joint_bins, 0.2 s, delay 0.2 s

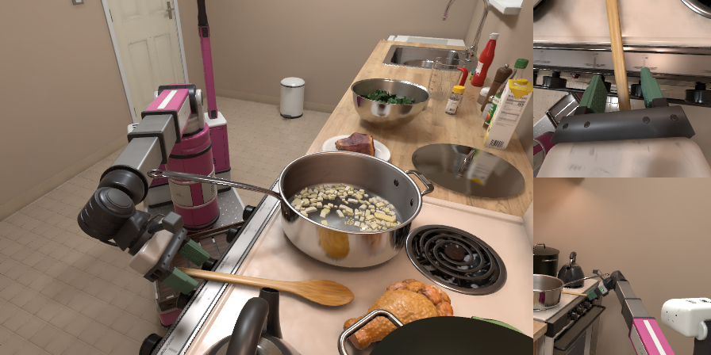R joints 15 98 165 185 47 -83 107, 864 -116 14, 41 65 -65, 85 -53 0, 54. Camera 1280 -134 491, -77 30 -56, 37 93 0

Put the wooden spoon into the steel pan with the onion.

128 128 128 128 128 128 128 38
